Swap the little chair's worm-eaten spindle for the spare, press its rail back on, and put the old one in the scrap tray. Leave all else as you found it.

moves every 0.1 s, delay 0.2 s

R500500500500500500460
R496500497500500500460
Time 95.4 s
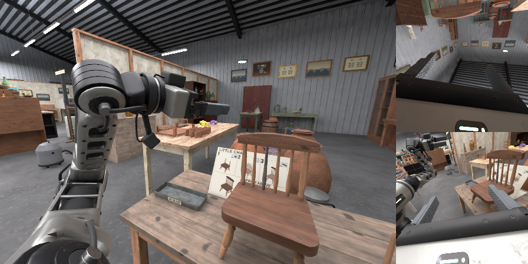C511 R587532262439507579579498561110e596589187 L507499339575507566438472573110e430549335 E551511

R490500492500500500460
R483500486500500500471
R477500482
R477500482
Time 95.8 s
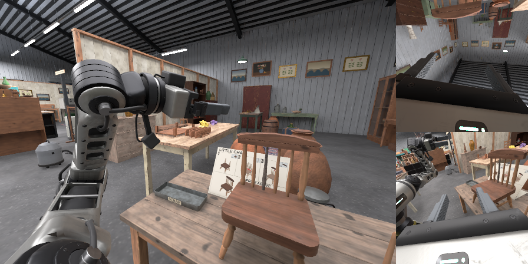C511 R583532258439507579579498561042e595590184 L507499339575507566438472573110e430549335 E551511

R482500486
R490500491
hold
hold
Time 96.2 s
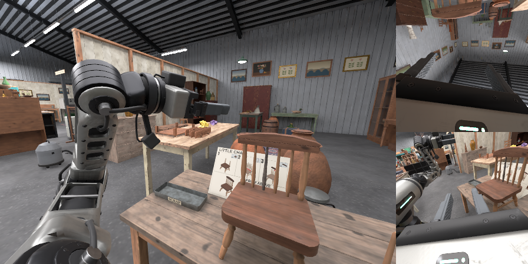C511 R576532253439507579579498561042e594592180 L507499339575507566438472573110e430549335 E551511

hold
B504500504
B513500515
B526501531
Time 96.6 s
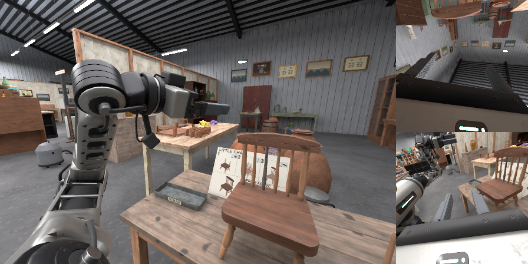C511 R575532252439507579579498561042e593593180 L507499339575507566438472573110e430549335 E551511

R500501502 L500501501 B539502545
B549502557
B557503565
L500500501 B561504571
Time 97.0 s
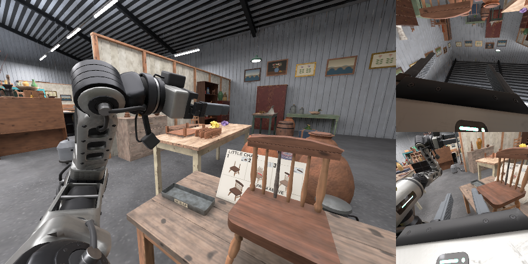C511 R575532252439507579579498561042e593593180 L507499339575507566438472573110e430549335 E551511

R500500501 B562504573
B560504571
B556504566
B549503557
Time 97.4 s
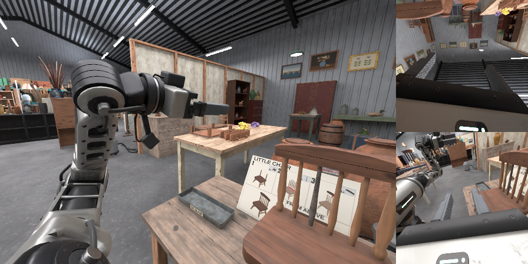C511 R575532253439507579579498561042e593593180 L507499339575507566438472573110e430549335 E551511

B539502545
B527501531
B513500517
R500499498 L500499499
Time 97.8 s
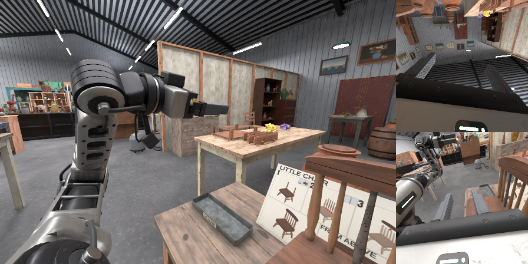C511 R575533253439507579579498561042e593593179 L507499339575507566438472573110e430549335 E551511

L500499498
hold
R500501501
hold
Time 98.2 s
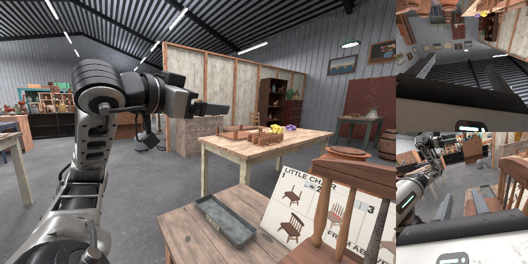C511 R575532252439507579579498561042e593593179 L507499339575507566438472573110e430549335 E551511

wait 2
E490506
E466520
E432540
E400558
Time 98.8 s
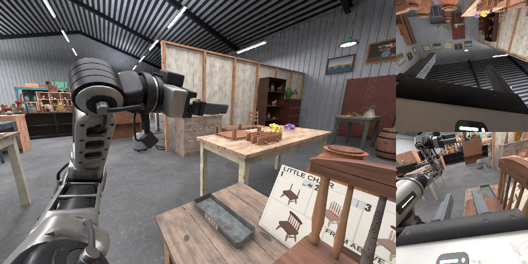C512 R574532255436507576577498564042e595592183 L503498339572507569435472571110e426548332 E549512

E379571
E373574
E385567
E413551
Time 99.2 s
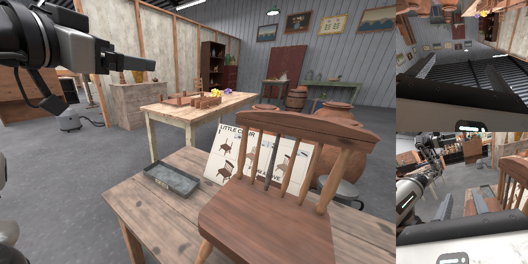C528 R553525285409507540540498592042e604585230 L452491329534507594410472535110e386542288 E523528

E449530
hold
hold
hold
